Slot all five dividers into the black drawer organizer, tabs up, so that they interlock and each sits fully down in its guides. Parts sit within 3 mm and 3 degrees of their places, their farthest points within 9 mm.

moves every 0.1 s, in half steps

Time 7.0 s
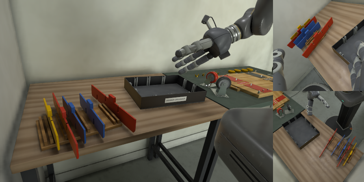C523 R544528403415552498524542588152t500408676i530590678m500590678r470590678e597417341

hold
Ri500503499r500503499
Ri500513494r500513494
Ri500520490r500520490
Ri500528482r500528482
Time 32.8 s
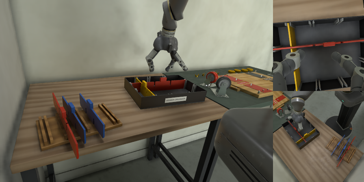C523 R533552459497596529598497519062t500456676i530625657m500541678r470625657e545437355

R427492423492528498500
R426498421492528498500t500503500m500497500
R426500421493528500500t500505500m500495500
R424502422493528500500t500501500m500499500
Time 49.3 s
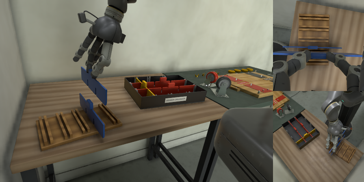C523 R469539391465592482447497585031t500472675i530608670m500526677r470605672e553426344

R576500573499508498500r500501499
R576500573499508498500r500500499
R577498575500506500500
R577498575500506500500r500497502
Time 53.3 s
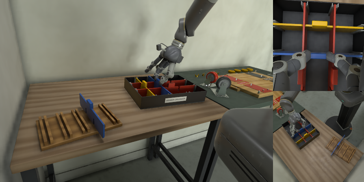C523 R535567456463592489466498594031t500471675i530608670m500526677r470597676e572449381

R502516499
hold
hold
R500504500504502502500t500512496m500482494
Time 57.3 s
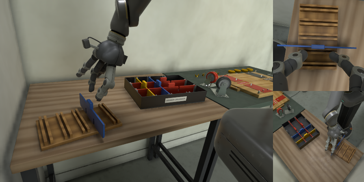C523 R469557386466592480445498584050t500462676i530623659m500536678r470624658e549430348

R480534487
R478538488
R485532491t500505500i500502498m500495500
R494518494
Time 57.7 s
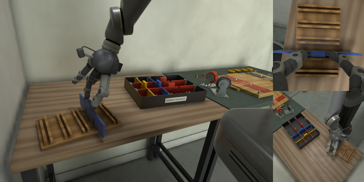C523 R465564383467592480445498584049t500462676i530623659m500535678r470624658e544434350

R499508498t500505500m500495500
Rt500505500m500495500
Rt500505500m500495500
Rt500505500m500495500
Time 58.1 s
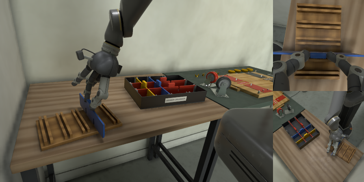C523 R465565383466592480445498584037t500468676i530622659m500529678r470624658e544434350

Rt500505500m500494500
Rt500505499i500502498m500492498
Rt500514495i500499501m500478492r500497503
R500496500t500522491i500495504m500465484r500493506
R500476500t500522491i500492506r500490508
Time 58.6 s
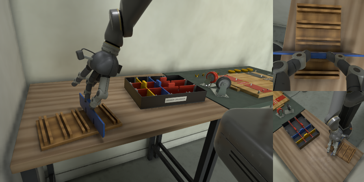C523 R465565383467592480445498584032t500471675i530619662m500526678r470620661e544434350

R501450502t500516494i500491507m500475490r500492507
R510426508502502499500t500511497i500492506m500481494r500492506
R523416519502504499500i500492505r500492506
R545432538500504500500t500513496i500494504m500477492
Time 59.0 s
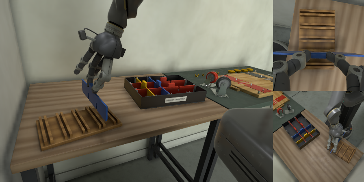C523 R469549386466592482447497585032t500471676i530608670m500526678r470609670e550428344

R565458556498504501500t500516494i500496503m500474489
R574482567498504501500t500519493i500495503m500470487
R577496568500506500500t500521492i500497502m500467486
R579500567500506500500t500524491i500500499m500464484e522502520
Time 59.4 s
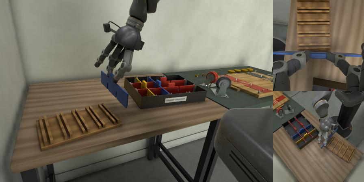C523 R483545399465592483450497587032t500471675i530604673m500526678r470608670e558425347

R580500568499504498500i500500499e518504522
R578500569499504498500i500499500
R578500569500506500500t500523491i500494503
R580500568500506500500i500493503
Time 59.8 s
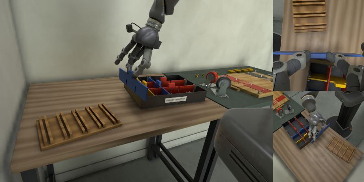C523 R500545414465592484453498588031t500471675i530603673m500526678r470608670e563427352

R579500567500506500500
R578500569500506500500i500495502
R577500568500504500500
R580500568500504500500
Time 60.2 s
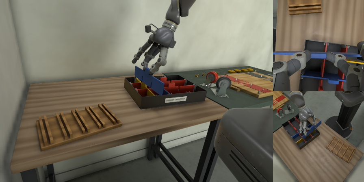C523 R520545431464592485457498590031t500471675i530595676m500526678r470608670e568430360

R580500568500506500500
R577498568500506500500
R577498568502506499500
R578500569502506499500
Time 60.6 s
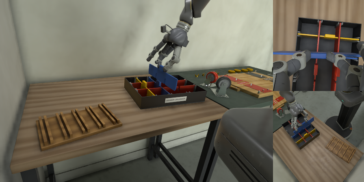C523 R535545445463592486461498592031t500471675i530595676m500526678r470608670e574435368

R580500568500506500500
R579502567500506500500
R574504563e522540540
R560512552500504500500e518538536
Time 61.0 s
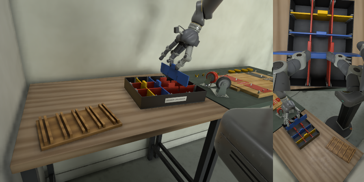C523 R555546461463592488464498593031t500471675i530595676m500526678r470608670e580443377

R542518538
R522512520
hold
hold
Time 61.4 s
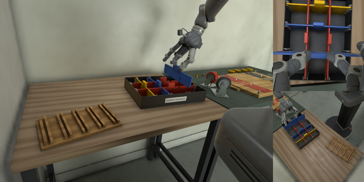C523 R559548465463592488465498594031t500471675i530595676m500526678r470608670e583448382

hold
hold
R498512501497502495500
R497524499493502493500
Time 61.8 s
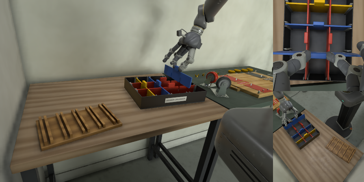C523 R558550465465593487466501594031t500471675i530595676m500526678r470608670e582448382

R496526500494500494500
R500522500
R503514501
R500512500
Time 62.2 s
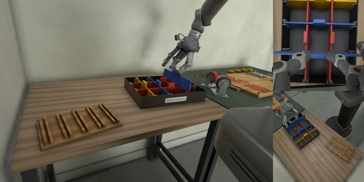C523 R558554465466593485466503594031t500471675i530595676m500526678r470608670e581451384

R498512504
R498516504
R499516503
R499516503t500521493i500499501m500467486
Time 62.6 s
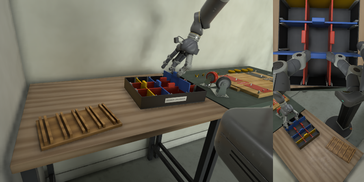C523 R558558465466593485466503594031t500471675i530595676m500526678r470608670e580453385

R501520497503500501500t500519494m500471488
R501530497506500501500t500520493m500470488
R502536496507500503500t500523491m500467486
R502538496m500469487
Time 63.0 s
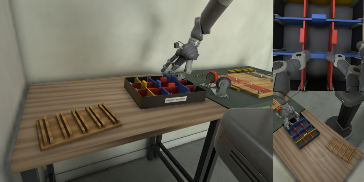C523 R558564465465593488466499594031t500471675i530594677m500525677r470608670e581453386

R502534496503500501500t500517494i500498501m500477491r500498501
R499530498t500510497i500497501m500485495
R499516498i500498500m500484495r500499500
Rt500511497i500500499m500482494r500499501
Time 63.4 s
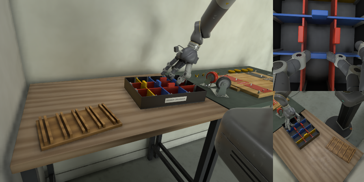C523 R558568464465593489466498594032t500471675i530591678m500527678r470606672e582455387

Rt500513496i500502499m500477492r500497501
Rt500516495i500503499m500474490
Rt500518494m500470488r500499500
R500510500t500521493m500467486r500496502
Rt500517495m500473490
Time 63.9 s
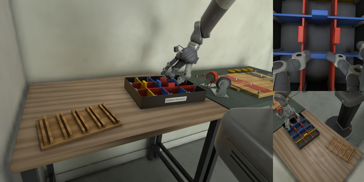C523 R558568464465593489466499594032t500471675i530595676m500526677r470603673e582455387

R500504500504502502500t500506499m500491498r500498501
R499498498507502503500t500499500m500501500r500502499
R499498498t500498500m500502500
Rt500496500m500503500
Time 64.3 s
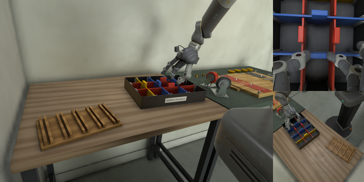C523 R559567464464593491467496594035t500470675i530595676m500529678r470602673e582453385

Rt500495500m500503500
Rt500488501i500514492m500510500r500511493
Rt500487501i500520489m500509500r500515490
Rt500487501i500522486r500515490
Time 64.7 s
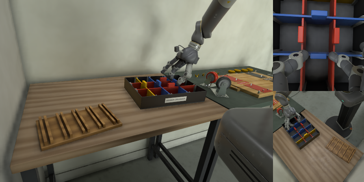C523 R558567464464593491467496594051t500462675i530605671m500536678r470610668e582453385

Rt500490500i500517488r500513490
R500496500t500490500i500511491m500503500r500509493
R500478500497500499500t500492500i500507494m500503500
R497454499496498498500t500499500i500504497r500503497
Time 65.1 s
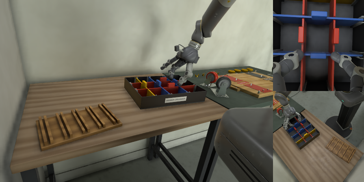C523 R558565464464593490467497594066t500451676i530622659m500540678r470623659e582452385

R482434494t500504500
R464422487t500506500i500501499
R448424480r500501499
R441432477
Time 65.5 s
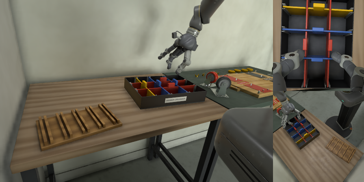C523 R551549462465593490466497594063t500455676i530624657m500541678r470624657e579445379

R445446480
R457458484
R478478490498500501500
hold
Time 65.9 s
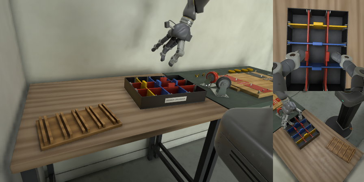C523 R542540458465593490466498594062t500456676i530624657m500541678r470624657e576440374

hold
R501500502
hold
hold
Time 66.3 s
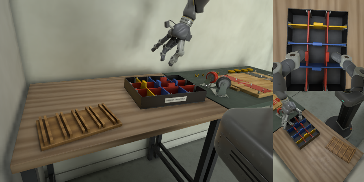C523 R542540458464593489466498594062t500456676i530624657m500541678r470624657e576440374

hold
hold
hold
hold
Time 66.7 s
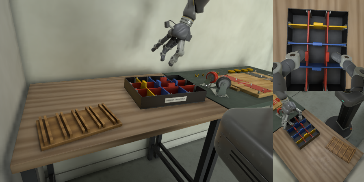C523 R542540458464593489466498594062t500456676i530624657m500541678r470624657e576440374

hold
hold
hold
hold
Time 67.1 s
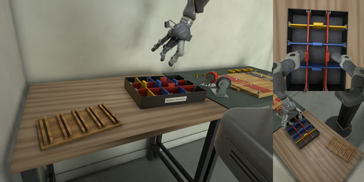C523 R542540458464593489466498594062t500456676i530624657m500541678r470624657e576440374

done
